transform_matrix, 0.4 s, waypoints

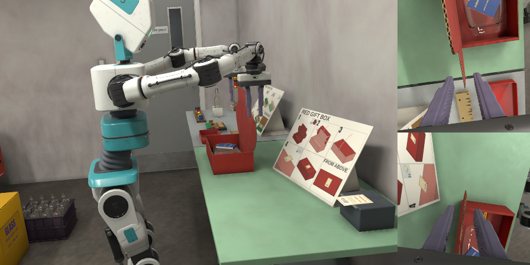R 570 -172 273, 0 0 -100, -99 14 0, 36. L 629 246 274, 0 0 -100, -99 14 0, 36. Base. Camera 54 -1516 565, 19 95 -24, 97 -21 -6
right matrix: -0.144 -0.990 0.001 0.570 -0.990 0.144 -0.001 -0.172 0.001 -0.001 -1.000 0.273; gripper: 0.036
left matrix: -0.145 -0.989 0.004 0.629 -0.989 0.145 0.002 0.246 -0.003 -0.003 -1.000 0.274; gripper: 0.036
base: 0.000 0.000 0.000

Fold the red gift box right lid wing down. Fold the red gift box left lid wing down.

right matrix: -0.145 -0.989 0.000 0.570 -0.989 0.145 -0.001 -0.172 0.001 0.000 -1.000 0.239; gripper: 0.024
left matrix: -0.144 -0.990 0.003 0.629 -0.990 0.144 0.002 0.247 -0.002 -0.002 -1.000 0.240; gripper: 0.024
